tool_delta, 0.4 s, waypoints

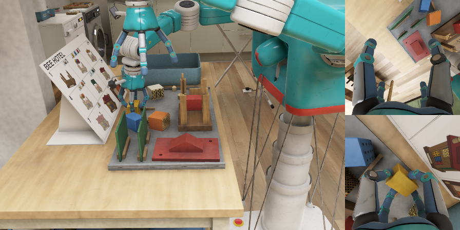R -161 466 1026, -9 99 8, 2 -7 100, 55, tips 0 -34 123, 24 0 123, 0 34 123, -24 0 123. L -78 217 727, 0 100 0, -9 0 100, 126, tips 0 73 123, 73 0 123, 0 -73 123, -73 0 123. Base. Camera 515, -2 45 89, 100 4 0

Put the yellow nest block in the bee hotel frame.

R500500496500500500482t500518494i476500488m500475491r523500488 B500500500
